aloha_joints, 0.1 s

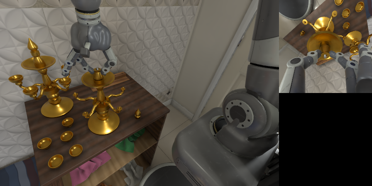R joints 21 16 65 109 -51 74 -18, 491 245 308, 20 -9 -98, 58 81 4, 19, tips 0 -23 175, 30 103 173, 0 20 177, -30 97 176. Torso joints 736. Base. Camera 57 399 571, 59 -50 -63, -59 -80 8
[0.361, 0.287, 1.134, 1.894, -0.882, 1.289, -0.321, 0.13, 0.000, -0.023, 0.175, 0.030, 0.103, 0.173, 0.000, 0.020, 0.177, -0.030, 0.097, 0.176, 0.736, 0.000, 0.000, 0.000]

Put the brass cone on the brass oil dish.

[0.360, 0.288, 1.133, 1.900, -0.882, 1.279, -0.313, 0.03, 0.000, -0.014, 0.172, 0.030, 0.102, 0.173, 0.000, 0.005, 0.172, -0.030, 0.097, 0.176, 0.736, 0.000, 0.000, 0.000]
